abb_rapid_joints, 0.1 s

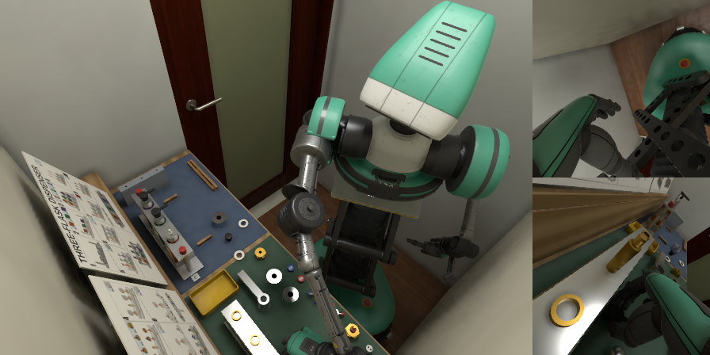R joints 91 0 -115 43 88 -103 150, 562 -118 880, 0 1 -100, -32 -95 -1, 24, tips 15 27 124, 24 65 126, 6 67 125, -10 40 66, -22 40 59. L joints -57 17 9 136 -148 102 -88, 20 207 747, -38 -75 -54, 29 -65 70, 96, tips 15 12 123, 21 -106 124, 4 -106 125, -13 -107 122, -28 -104 102. Torso joints 286. Base. Camera 784 -127 1846, -62 -21 -76, -32 95 0
T_ROB_R: MoveAbsJ [91.1,0.3,-114.7,42.5,88.0,-102.7,150.2], vmax, fine, tool0;
T_ROB_R: g_MoveTo 24.4;
T_ROB_R: Set_thumb [15.5,26.5,124.5];
T_ROB_R: Set_index [23.8,64.8,125.8];
T_ROB_R: Set_middle [6.1,67.0,124.9];
T_ROB_R: Set_ring [-10.1,40.4,65.9];
T_ROB_R: Set_little [-21.7,39.6,59.3];
T_ROB_L: MoveAbsJ [-57.0,17.1,9.1,135.6,-148.1,101.6,-87.6], vmax, fine, tool0;
T_ROB_L: g_MoveTo 96.0;
T_ROB_L: Set_thumb [15.1,12.0,123.1];
T_ROB_L: Set_index [21.1,-105.7,124.2];
T_ROB_L: Set_middle [4.0,-106.2,125.3];
T_ROB_L: Set_ring [-12.5,-106.9,121.5];
T_ROB_L: Set_little [-28.1,-104.4,102.2];
Set_torso [286.3];
Set_base [0.0,0.0,0.0];

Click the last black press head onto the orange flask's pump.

T_ROB_R: MoveAbsJ [91.1,0.4,-114.7,42.7,88.1,-102.7,150.3], vmax, fine, tool0;
T_ROB_R: g_MoveTo 17.7;
T_ROB_R: Set_thumb [14.9,27.9,124.5];
T_ROB_R: Set_index [23.8,61.4,125.8];
T_ROB_R: Set_middle [6.0,63.1,125.9];
T_ROB_R: Set_little [-21.6,39.6,59.1];
Set_base [-0.1,0.0,0.0];
